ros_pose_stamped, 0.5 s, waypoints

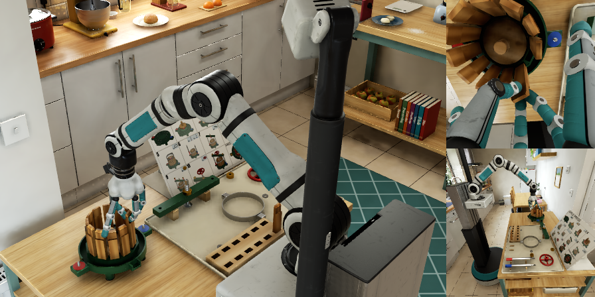R 665 74 182, 0 0 -100, -86 -51 0, 6, tips 0 -11 146, 99 -32 140, 7 10 146, -6 9 146, -100 -33 140. Base. Camera -493 864 1251, 60 -61 -52, -72 -70 0
pose: {position: {x: 0.6653, y: 0.0736, z: 0.1824}, orientation: {x: -0.868, y: 0.497, z: 0.001, w: 0.001}}
gripper: {position: 0.0062}
thumb: {thumb_x: 0.0000, thumb_y: -0.0106, thumb_z: 0.1462}
index: {index_x: 0.0993, index_y: -0.0325, index_z: 0.1404}
middle: {middle_x: 0.0067, middle_y: 0.0097, middle_z: 0.1462}
ring: {ring_x: -0.0063, ring_y: 0.0089, ring_z: 0.1464}
little: {little_x: -0.1005, little_y: -0.0326, little_z: 0.1396}
base: {forward: 0.0000, left: 0.0000, turn_left: 0.000}

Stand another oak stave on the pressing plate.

pose: {position: {x: 0.6653, y: 0.0736, z: 0.1584}, orientation: {x: -0.868, y: 0.496, z: 0.001, w: 0.001}}
gripper: {position: 0.0000}
thumb: {thumb_x: 0.0000, thumb_y: 0.0010, thumb_z: 0.1397}
index: {index_x: 0.0996, index_y: -0.0327, index_z: 0.1406}
middle: {middle_x: 0.0000, middle_y: -0.0001, middle_z: 0.1395}
ring: {ring_x: -0.0001, ring_y: -0.0019, ring_z: 0.1394}
little: {little_x: -0.1003, little_y: -0.0325, little_z: 0.1401}
base: {forward: 0.0004, left: 0.0000, turn_left: -0.001}
